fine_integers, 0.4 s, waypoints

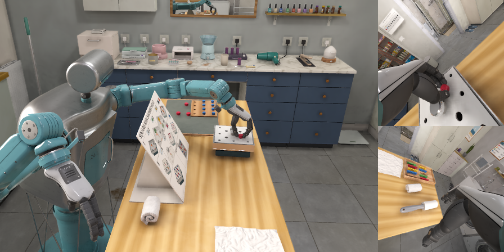R 465 -553 1072, 0 0 -100, 87 -50 0, 96, tips 15 -12 123, 21 106 124, 4 106 125. L 728 247 924, 1 0 -100, -98 -18 -1, 15, tips 15 -32 124, 24 -61 125, 7 -62 124. Base. Camera 836 -1047 1588, -23 87 -44, 97 26 1
46515,-55270,107224,27209,15690,0,9600,1503,-1201,12308,2121,10563,12425,404,10632,12533,72790,24749,92402,-24072,20135,-140,1504,1519,-3153,12387,2414,-6113,12501,661,-6201,12444,0,0,0

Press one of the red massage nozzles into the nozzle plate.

46566,-55245,107177,27219,15772,27,9600,1500,-1198,12309,2123,10560,12426,403,10630,12534,72786,24747,91799,-24099,20136,-113,74,1818,-5753,11387,2214,-4813,12101,561,-5001,11944,-20,26,5
